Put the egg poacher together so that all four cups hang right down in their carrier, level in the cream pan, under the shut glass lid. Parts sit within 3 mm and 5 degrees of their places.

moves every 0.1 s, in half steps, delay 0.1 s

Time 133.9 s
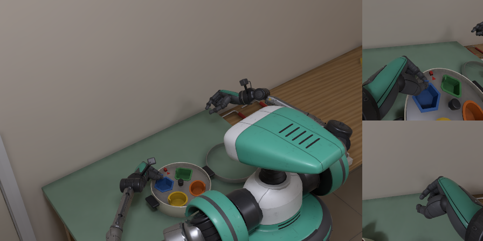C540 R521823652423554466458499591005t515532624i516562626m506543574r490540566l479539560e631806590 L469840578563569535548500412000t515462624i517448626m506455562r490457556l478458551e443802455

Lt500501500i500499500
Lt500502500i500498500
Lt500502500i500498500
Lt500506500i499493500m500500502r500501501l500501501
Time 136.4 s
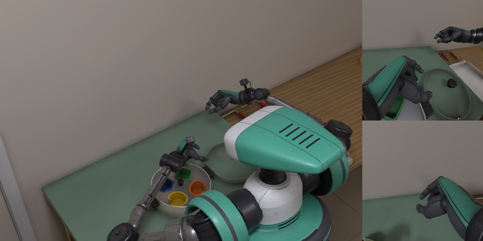C540 R521823652423554466458498591005t515532624i516562626m506543574r490540566l479539560e631806590 L512830598573560531539500408035t515488624i515419625m507457574r490460566l479461560e449813481

L590506542504504495500
L583510539504504495500
L565518527
L543520518501502497500
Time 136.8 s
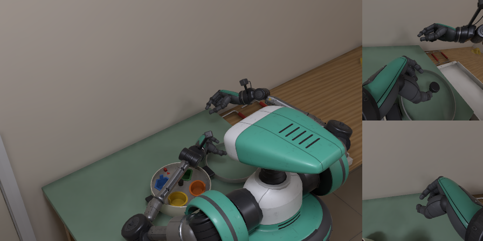C540 R521823652423554466458499591005t515532624i516562626m506543574r490540566l479539560e631806590 L531832607577557530536500407035t515488624i515418625m507457574r490460566l479461560e461820496

L519514507
L506504501
hold
hold
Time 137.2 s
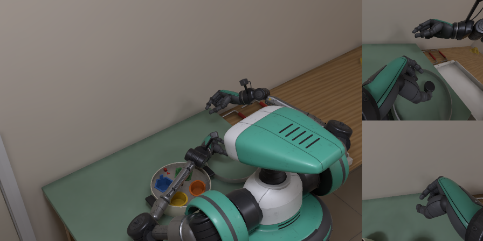C540 R521823652423554466458499591005t515532624i516562626m506543574r490540566l479539560e631806590 L534834608577556530536500407035t515488624i515418625m507457574r490460566l479461560e462822497

L508512502501500502500
L518524502
L527530504
L525530505t500496500i500503500
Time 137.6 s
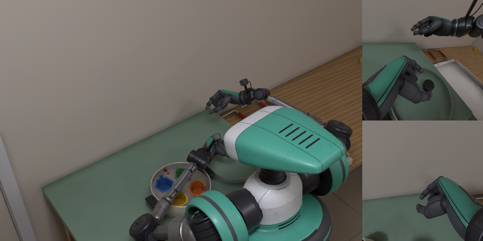C540 R521823652423554466458499591005t515532624i516562626m506543574r490540566l479539560e631806590 L536837608577556530536501407035t515488624i515418625m507457574r490460566l479461560e464823498

L523524506t500494500i500505500
L518520505i500505500
Lt500496500i500505500
Lt500496500i500505500
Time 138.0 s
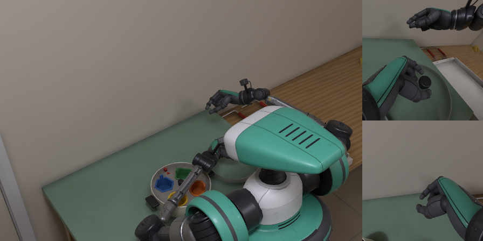C540 R521823652423554466458499591005t515532624i516562626m506543574r490540566l479539560e631806590 L540842609577556530536501407028t515483624i515423625m507457574r490460566l479461560e468826499

Lt500496500i500505500
L500500500t500496500i500505500
Lt500496500i500505500
Lt500496500i500505500
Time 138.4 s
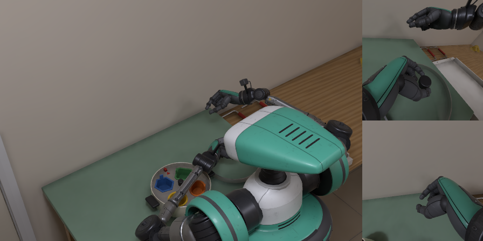C540 R521823652423554466458499591005t515532624i516562626m506543574r490540566l479539560e631806590 L540842609577556530536501407020t515478625i515430626m507457574r490460566l479461560e468826499

Lt500499500i500501500
Lt500491498i501508498m500500499r500500499l500500499
L500496500t501482495i502517495m500500497r500500497l501500497
L503480501t502476493i503522493e494488509
L504460502m500500497r500500497l501499497
L502434503i504523493m500500497r500500497
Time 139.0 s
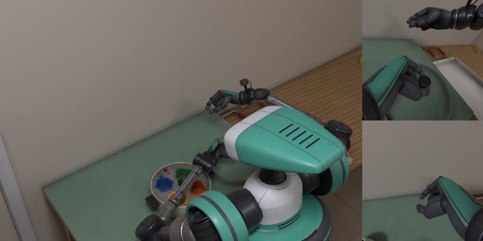C540 R521823652423554466458499591005t515532624i516562626m506543574r490540566l479539560e631806590 L541840610577557530536501407016t514475624i515432625m507456571r490460563l479461557e468825500

L499418498m500500497r500500497l500500498
L481410486m500500497r500500497l500500498
L462418468
L439434451t505478494i501523492m500500497r500499497l500499498
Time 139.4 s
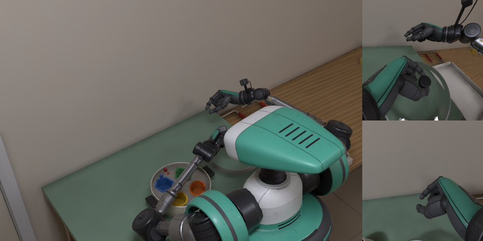C540 R521823652423554466458499591005t515532624i516562626m506543574r490540566l479539560e631806590 L540826609577556530536501407016t513475624i517432626m507456568r490460560l479460554e465821502

L426452441e439470440
L419470436t506477493m500500497l500499498e439470425
L417480435m500499498r499499499e444470415
L416486433e450472409
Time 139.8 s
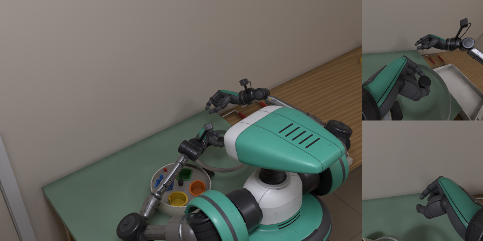C540 R521823652423554466458499591005t515532624i516562626m506543574r490540566l479539560e631806590 L526816598577557530536501407017t515476624i515432625m507456565r490459557l478459552e454815491

L416490433e456468404
L417494432t503477493m500499499r500498499l500499499e463464400
L416496433e471456397
L415504432
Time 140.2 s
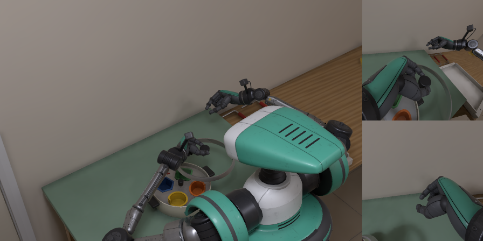C540 R521823652423554466458499591005t515532624i516562626m506543574r490540566l479539560e631806590 L509814584577557530536501407017t515476624i515432625m507455563r490458556l478459551e445809471

L418508434
L429518443499500498500
L445528457
L467534476
